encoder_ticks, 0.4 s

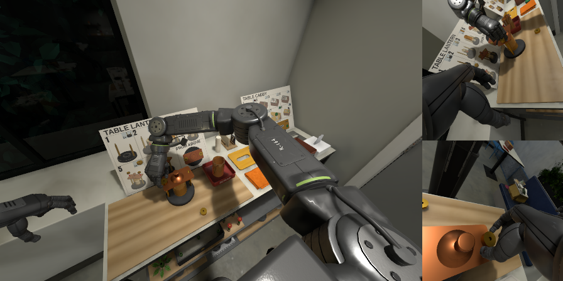R joints 92 22 -104 76 133 -78 -95, 483 -36 136, 0 0 -100, -76 65 0, 18, tips 13 18 104, 13 61 105, 5 37 62, -8 33 55, -18 32 50. L joints 121 75 -122 121 108 -49 -21, 440 235 205, -1 -1 -100, -52 85 0, 60, tips 13 -3 105, 20 -76 105, 5 -76 105, -9 -34 55, -18 -33 50. Torso joints 770. Base. Camera 129 -40 591, 67 -37 -64, -49 -87 0
3096,2299,864,2908,3561,1161,967,18,13,18,104,13,61,105,5,37,62,-8,33,55,-18,32,50,3425,2904,655,3421,3276,1492,1814,60,13,-3,105,20,-76,105,5,-76,105,-9,-34,55,-18,-33,50,770,0,0,2048

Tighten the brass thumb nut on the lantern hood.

3101,2332,859,2951,3558,1230,1054,10,13,24,104,13,54,105,5,37,62,-8,34,55,-18,32,50,3426,2904,654,3421,3276,1493,1814,61,13,-3,105,20,-76,105,5,-76,105,-9,-34,54,-18,-33,50,770,0,0,2048
